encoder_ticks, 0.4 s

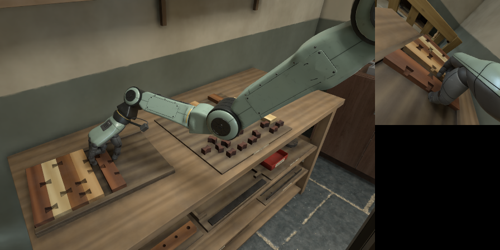R joints -11 35 57 40 -69 -73, 719 267 44, 14 11 -98, 24 96 14, 35, tips 20 19 148, 19 93 150, 8 53 88, -13 48 79. Torso joints 675. Base. Camera 38 557 649, 56 -61 -56, -74 -67 0
1919,2448,2696,2505,1263,1213,35,20,19,148,19,93,150,8,53,88,-13,48,79,675,0,0,2048

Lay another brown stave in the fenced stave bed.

1925,2445,2674,2587,1299,1169,34,20,19,148,19,93,150,7,53,89,-13,48,80,675,0,0,2048
